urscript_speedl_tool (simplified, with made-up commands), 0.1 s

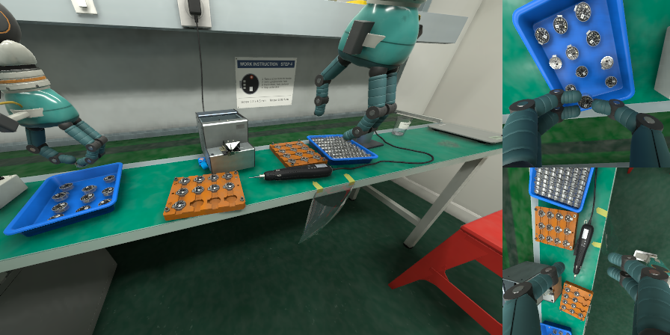R 153 82 300, -6 96 26, 47 26 -84, 63, tips 0 -41 146, 12 39 147, -12 39 146. L -367 180 313, 1 100 7, -99 2 -13, 13, tips 0 16 129, 12 -14 130, -12 -15 131. Base. Head -18 31. Camera 238, 0 52 85, 100 0 0

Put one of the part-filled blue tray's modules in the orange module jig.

right: speedl(in_tool([0.000, 0.000, 0.000, 0.00, 0.00, 0.00]), a=5)
right: rq_move(127)
right: set_thumb([0.000, 0.000, 0.000])
right: set_index([0.000, 0.000, 0.000])
right: set_middle([0.000, 0.000, 0.000])
left: speedl(in_tool([0.023, -0.058, -0.029, 0.04, -0.29, 0.67]), a=5)
left: rq_move(255)
left: set_thumb([0.000, -0.011, -0.003])
left: set_index([0.000, 0.000, 0.000])
left: set_middle([0.000, 0.000, 0.000])
set_base([0.000, 0.000, 0.00])
set_head([0.00, 0.00])
